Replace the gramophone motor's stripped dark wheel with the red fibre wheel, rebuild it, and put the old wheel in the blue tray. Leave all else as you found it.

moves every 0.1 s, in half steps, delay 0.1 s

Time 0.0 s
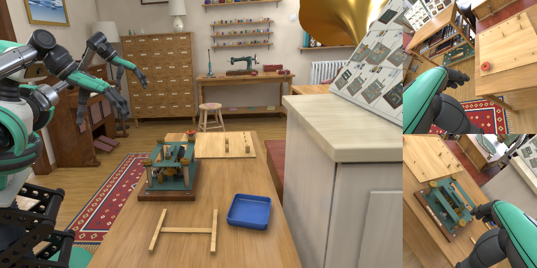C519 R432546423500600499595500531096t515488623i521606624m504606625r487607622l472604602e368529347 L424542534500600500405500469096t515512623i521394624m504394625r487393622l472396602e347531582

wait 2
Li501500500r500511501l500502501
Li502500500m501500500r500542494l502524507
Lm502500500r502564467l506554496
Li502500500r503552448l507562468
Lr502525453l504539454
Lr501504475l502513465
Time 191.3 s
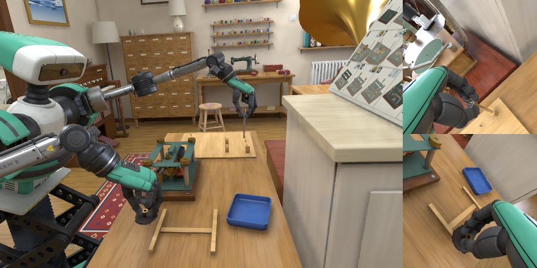C519 R468588375497600499596503527003t516538625i525556625m506557626r490542556l478541551e378557326 L535563485500600500404500528007t516464624i524443626m507441626r490457556l478459551e439538530

R603494532t501517494i497492497m499490495 L415474433501508502500
R603496534t501519493i497491497m499489495 L412472430499508503500
R603496534i497490496 L412474430499510503500
R605496533 L413474432501510502500
R605496531 L412474430501508502500
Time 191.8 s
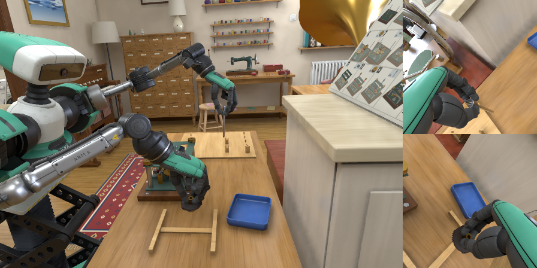C519 R494587383496600499596504527003t516538625i523556625m505557626r490543556l478541551e405561338 L514556468499600500406500535007t516464624i524443626m507441626r490457556l478459551e436534535

R605496531 L412474430501508502500e498476492
R598498531 L411474428501510502500e496474487
R590502530e565486571 L412474430501510502500e498476480
R574512522e550488562 L414476429499508504500e500478475
R555522514 L414476431499508503500e501476470
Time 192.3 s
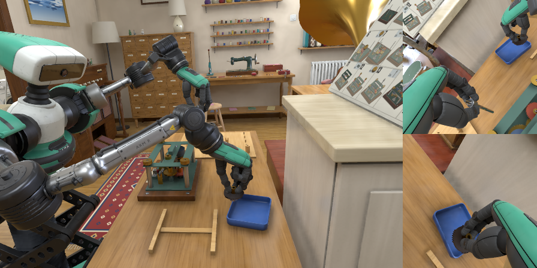C519 R521587391496600499596504527003t516538625i523556625m505557626r490543556l478541551e423558356 L490549448499600500410499543007t516464624i524443626m507441626r490457556l478459551e435528532

R534532508 L418482436501508502500e499476471
R518530503497502499500 L428486441501508502500e501482470
R506520500t500517494i499491497m500491496 L443498453501506502500e502488474
Rt499514495i499492497m501492496 L458518467501504502500
L472528480500504500500
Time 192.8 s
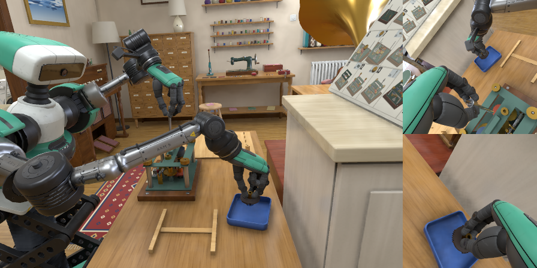C519 R526594392497600498596504527003t516538625i524556625m505557626r490543556l478541551e426560360 L474547435498600501412497548007t516464624i524443626m507441626r490457556l478459551e436524525

R500498500 L487530492
Ri498493498 L495520497
L498510501t500483494i498510496
hold
hold
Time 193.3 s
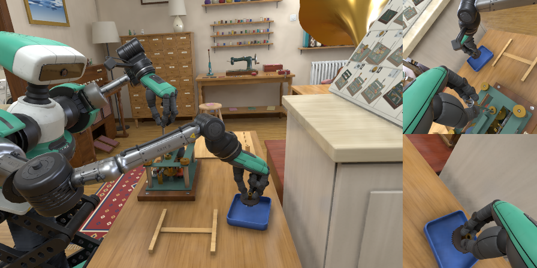C519 R526594392497600498596503526004t515537625i524555626m507558626r490543556l478541551e426560360 L471553433498600501413498549007t515464624i524444626m507441626r490457556l478459551e436526526

L500498500
L502500499
Rt502515495i498494497m499491496 L504502501499502498500
L505506503
L505508503499500496500
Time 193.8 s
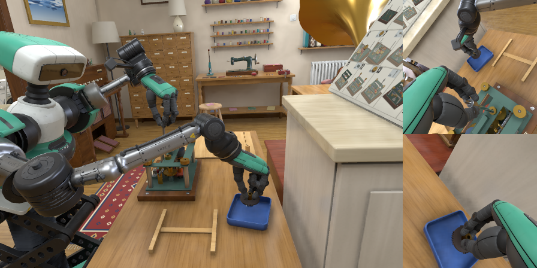C519 R526594392497600498596503526004t515537625i524555625m507558626r490543556l478541551e426560360 L472553433498600501413498549007t515464624i524444626m507441626r490457556l478459551e437527526

L503510501499500496500
L498510501499500496500
L497510499499500496500
L498510501
L498510501
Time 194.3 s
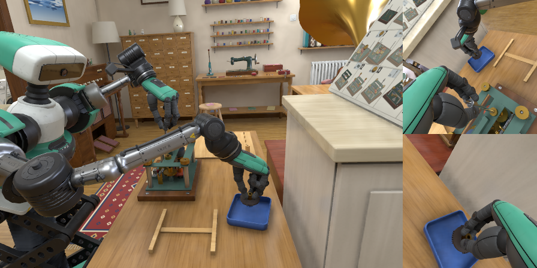C519 R526594392497600498596503526004t515537625i524555625m507558626r490543556l478541551e426560360 L472556433502600500413502549007t515464624i524444626m507441626r490457556l478459551e437528527

L500510500
L500508500
L500508500
L498506501
hold
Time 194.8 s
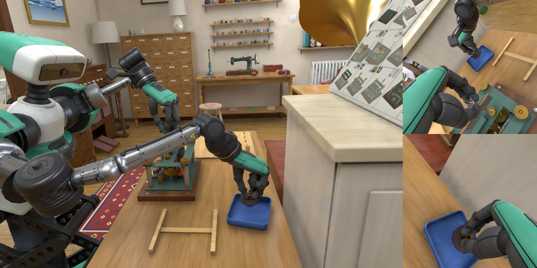C519 R526594392497600498596503526004t515537625i524555625m507558626r490543556l478541551e426560360 L473559433502600500413501549007t515464624i524444626m507441626r490457556l478459551e437529528

hold
hold
hold
hold
hold
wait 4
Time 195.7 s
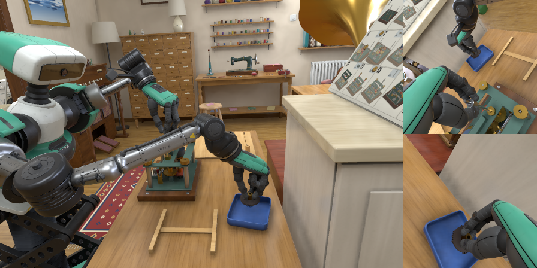C519 R526594392497600498596503526004t515537625i524555625m507558626r490543556l478541551e426560360 L472559433502600500413501549007t515464624i524444626m507441626r490457556l478459551e437529528

hold
hold
L500506500
L500516500
L500528500
L498534501e502510506
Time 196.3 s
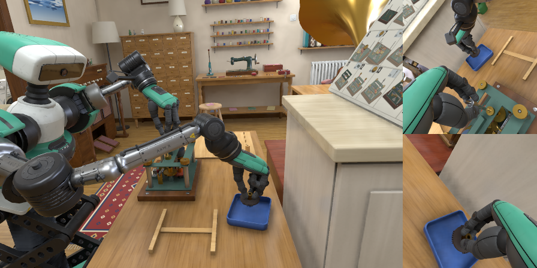C519 R526594392497600498596503526004t515537625i524555625m507558626r490543556l478541551e426560360 L473562433502600500413501549007t515464624i524444626m507441626r490457556l478459551e437531528

L498538501e501508508
L498538501
L500540500
L500536500
Rt503516495 L498532501498500501500
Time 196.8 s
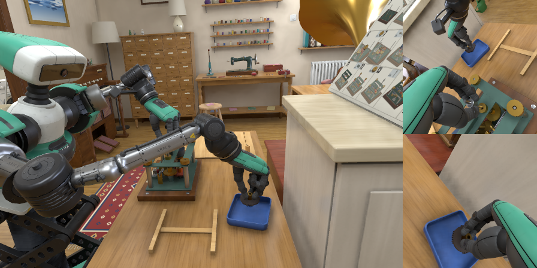C519 R526594392497600498596503526004t515537625i524555625m507558626r490543556l478541551e426560360 L473572433502600500413501549007t515464624i524444625m507441626r490457556l478459551e438534530

L498524501
L500516500
L500510500
hold
hold
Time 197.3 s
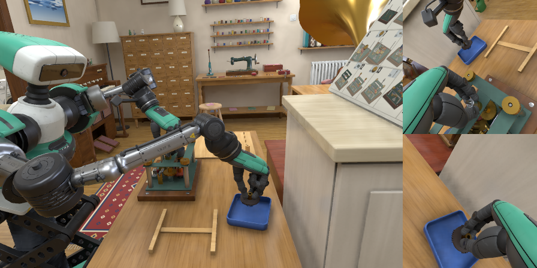C519 R526594392497600498596503526004t516538625i524556625m507557626r490543556l478541551e426560360 L473576433502600499413502549007t515464624i524444625m507441625r490457556l478459551e439536530

Rt501515495
hold
L498500501t501487496i498507498m499507497
R496502501499500496500 Lt500496499i499502499m500502499
R492506502496500495500 Lt500501500i500499500m500499500
R492508502494500496500 Lt500501500
R495506504494500494500 Lt500501500i500498500m500498500
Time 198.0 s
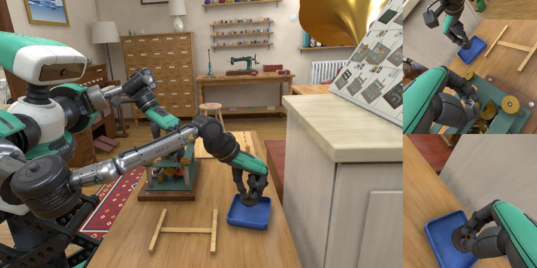C519 R525595393500600496596502526004t516538625i524556625m507557626r490543556l478541551e425561358 L472576433502600499413502549010t515467625i524442626m506441625r490457556l478459551e439536530

R496508501494500494500 Lt500502500i500498500m500497500
R496510501496500495500 Lt500505500i500493500m500494500r500501501l500501501
R498512501497500497500 Lt500509500i500489500m500490500r500501502l500501504
R501512502t500515495 Lt500507500i500491500m500493500r500502506l500501503
R500512500497500499500 Lr500501504l501501506
